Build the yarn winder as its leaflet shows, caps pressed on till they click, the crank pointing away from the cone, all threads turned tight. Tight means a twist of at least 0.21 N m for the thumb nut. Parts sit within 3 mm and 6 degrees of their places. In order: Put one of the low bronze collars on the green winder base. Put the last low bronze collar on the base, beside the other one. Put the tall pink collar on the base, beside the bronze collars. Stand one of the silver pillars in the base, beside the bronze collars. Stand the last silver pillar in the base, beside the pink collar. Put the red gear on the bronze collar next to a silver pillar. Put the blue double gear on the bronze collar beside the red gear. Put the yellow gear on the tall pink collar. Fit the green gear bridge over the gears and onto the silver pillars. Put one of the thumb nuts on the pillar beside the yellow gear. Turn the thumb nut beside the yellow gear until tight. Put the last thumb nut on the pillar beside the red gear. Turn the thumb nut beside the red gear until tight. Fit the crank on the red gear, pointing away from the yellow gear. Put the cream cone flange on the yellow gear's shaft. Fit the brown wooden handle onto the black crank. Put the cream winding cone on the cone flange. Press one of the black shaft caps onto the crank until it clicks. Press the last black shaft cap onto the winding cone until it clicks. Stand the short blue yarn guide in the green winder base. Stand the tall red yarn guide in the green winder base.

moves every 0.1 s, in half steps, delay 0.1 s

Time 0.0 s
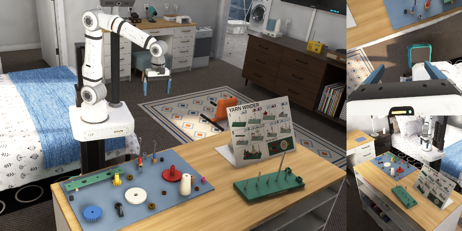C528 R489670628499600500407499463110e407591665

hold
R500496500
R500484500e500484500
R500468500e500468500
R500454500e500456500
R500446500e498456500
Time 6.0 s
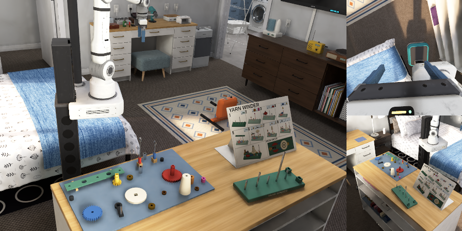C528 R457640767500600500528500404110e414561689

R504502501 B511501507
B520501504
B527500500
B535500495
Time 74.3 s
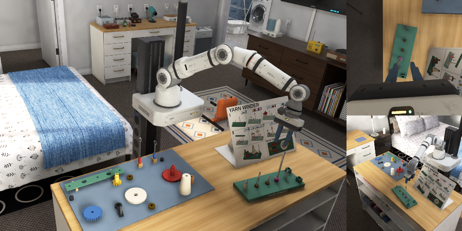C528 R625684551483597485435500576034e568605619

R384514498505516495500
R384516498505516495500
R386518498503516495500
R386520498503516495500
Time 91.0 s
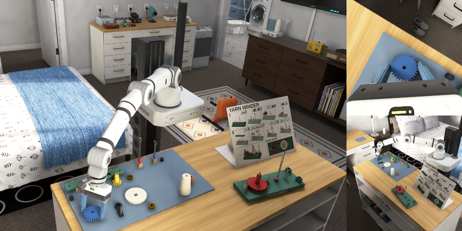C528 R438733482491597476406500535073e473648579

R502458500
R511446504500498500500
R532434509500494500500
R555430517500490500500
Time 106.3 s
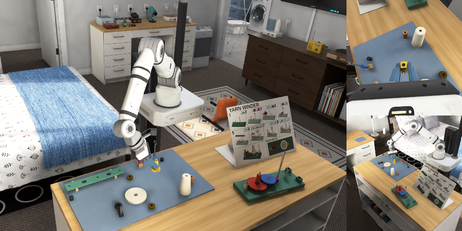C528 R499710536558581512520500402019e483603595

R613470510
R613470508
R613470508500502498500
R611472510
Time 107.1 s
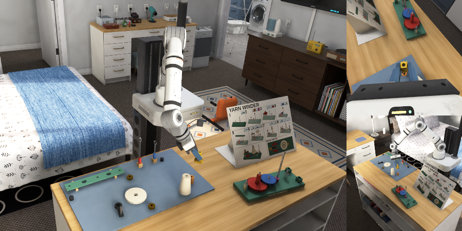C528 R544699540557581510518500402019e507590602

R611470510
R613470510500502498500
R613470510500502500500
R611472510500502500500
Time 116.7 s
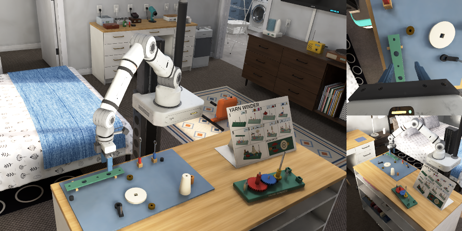C528 R440715534502600501554500416057e473600600

R436534494498498502500
R465538498
R488530500
hold
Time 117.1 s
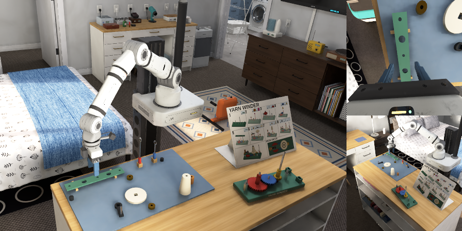C528 R429722533501600501556500417057e465608598

hold
R500500500
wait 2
R502512502
R505528503
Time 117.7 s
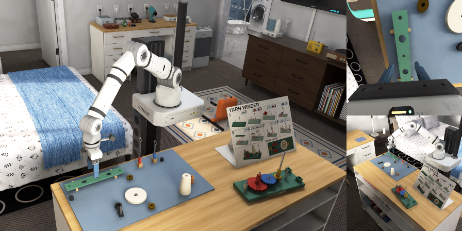C528 R429723533500600500556500417057e465609598

R504542501
R502542500
R500534500
R500522502
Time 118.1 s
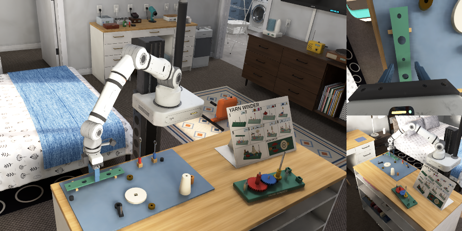C528 R430730533500600500556500417057e464613596

hold
hold
hold
R500500500500500500460
R500500500500500500460
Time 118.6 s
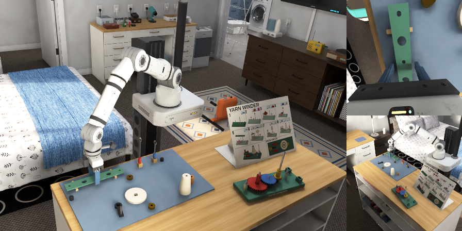C528 R430733533500600500556500417057e463614595

R500500500500500500460
R500500500500500500460
R500500500500500500460
hold
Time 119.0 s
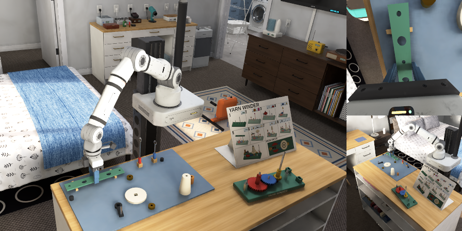C528 R430733533500600500556500417040e463614595

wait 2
R500488500
R500476500
R506460501
R520452501
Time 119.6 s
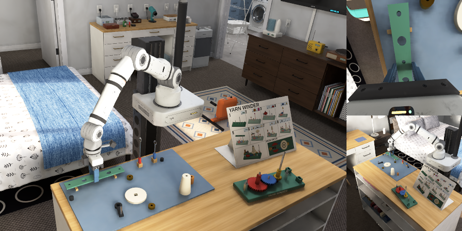C528 R430730533500600500556500417039e464613595

R549452500
R577460502
R602468504500502500500
R614472506
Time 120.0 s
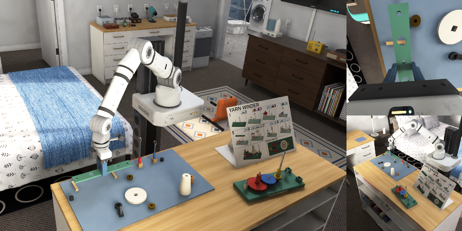C528 R441722533500600500556500417039e470605598

R618472505500502500500
R618472505502504500500
R618472503
R618472505500504498500
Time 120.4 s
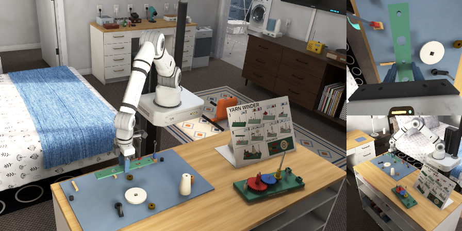C528 R464716534499600501553501415039e483597600

R618472505
R618472505500502498500
R618474505502502500500
R618474505500504500500
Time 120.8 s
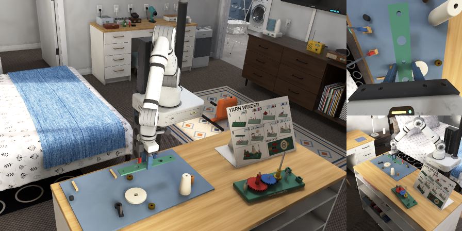C528 R488711535500600500552500415039e496591603

R618472505
R616472506500504498500
R616472506
R618472505
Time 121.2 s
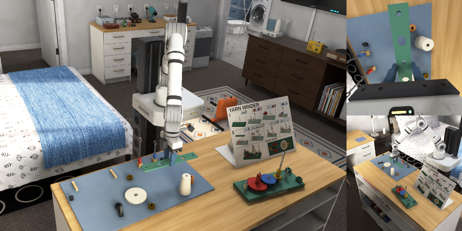C528 R512706536500600500549500413039e508587606

R618472505500502500500
R618472505500504500500
R618472505500504498500
R618472505
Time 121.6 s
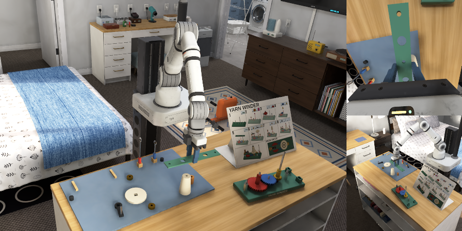C528 R536700537499600500548500412039e519586609

R616472506500502498500
R616474506502504500500
R618474505
R618474505500504498500
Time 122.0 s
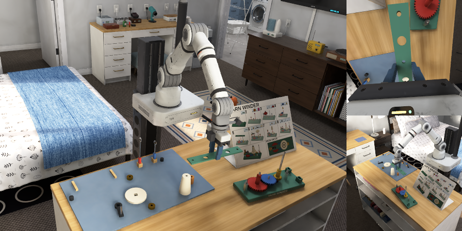C528 R559695538499600501546501411039e529587610

R616472506
R616472506500504498500
R618474505
R618474505500502500500
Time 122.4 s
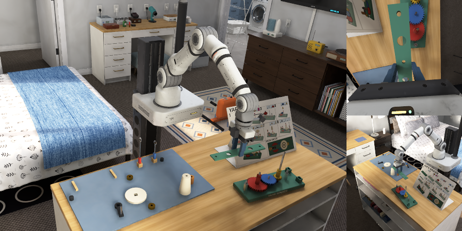C528 R583690539500600500544500410039e540591611

R617472507500502500500
R615472508
R606478505500502498500
R592488503
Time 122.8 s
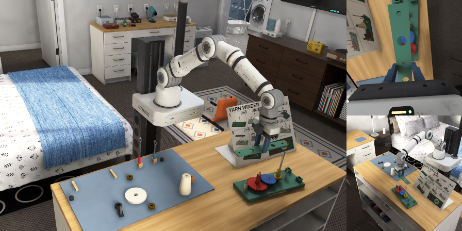C528 R607684540499600500542501409039e552598611

R565504504
R539520502
R516524501
R504518499
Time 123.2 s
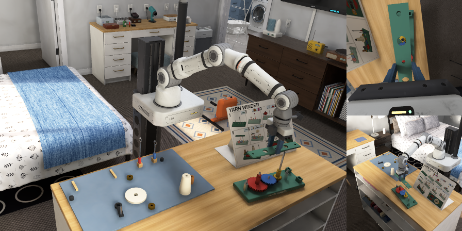C528 R619686540500600500542500409039e560607609

hold
hold
R500498502
hold
hold
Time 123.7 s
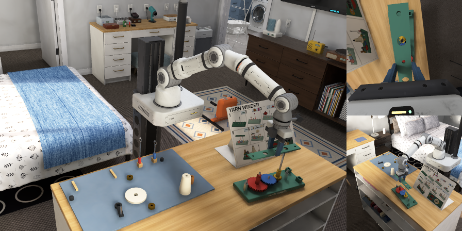C528 R619688540500600500542500409039e561608609

hold
hold
R498504500
R498510502500502500500
R498516502
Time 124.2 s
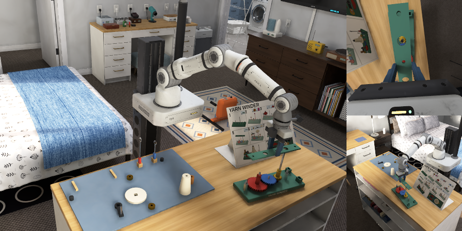C528 R619689540500600500542500409039e561608609

R500520502
R500530502
R500540500
R500554500
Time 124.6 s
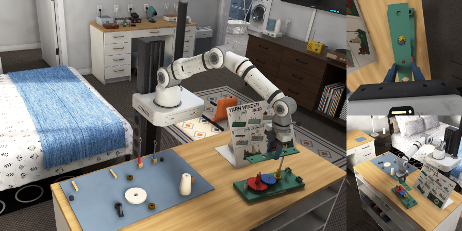C528 R619694540500600500541500409039e561609608

R500562500
R498566502
R498562502
R500548500
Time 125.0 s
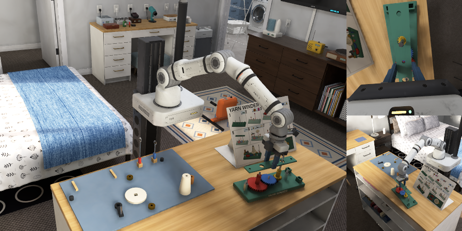C528 R619707540500600500541500409039e563614606

R500536500
R500520500
R500512500
hold
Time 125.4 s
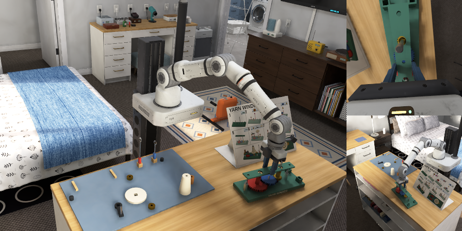C528 R619713540500600500541500409039e564617605

hold
hold
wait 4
R498502500
R496508501
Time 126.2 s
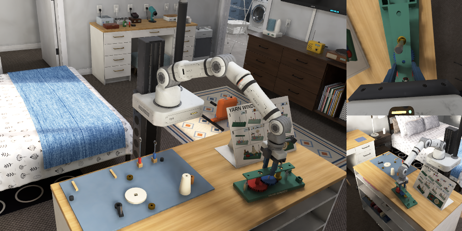C528 R619714540500600500541500409039e564618605

R496512499
R498514500
R500512500
R500512502
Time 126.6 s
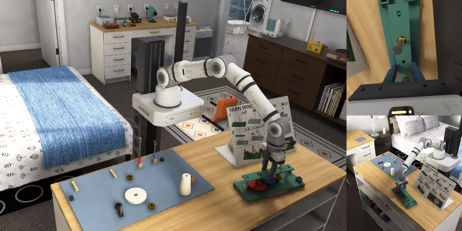C528 R618717540500600500541500409039e564619604

R500512500
R498514500
R500514500
R500512500
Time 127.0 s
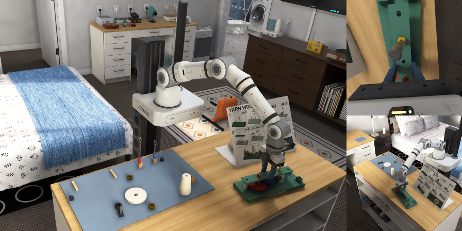C528 R618720540500600500541500409039e565620604

R500512500
R498512500
R498512502
R500510502
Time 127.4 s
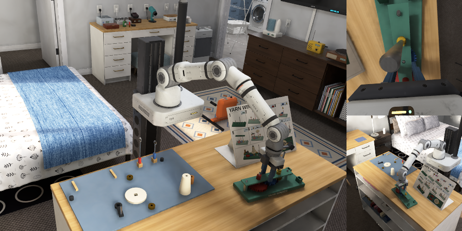C528 R618723540500600500541500409039e565622603

R500506500
R500502500
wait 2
R500504500500500500511
hold
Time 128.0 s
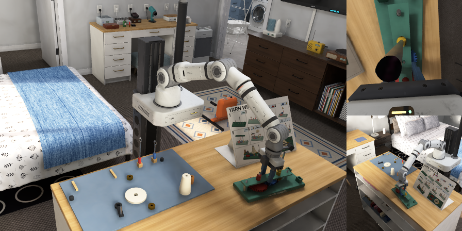C528 R618723540500600500541500409039e566622603

hold
R500502500
hold
hold
